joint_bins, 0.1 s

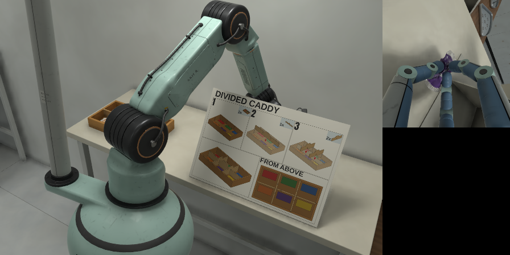R joints 21 46 102 -76 51 -155, 411 -380 905, -17 -77 -62, -91 -11 39, 10, tips 0 -13 146, 12 7 145, -10 6 145. Torso joints 300. Base. Camera -623 -425 1647, 76 35 -55, 42 -91 1

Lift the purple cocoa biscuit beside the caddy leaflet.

128 128 128 128 128 128 18 128 128 128 128 128 128 128 128 128 128 128 128 128
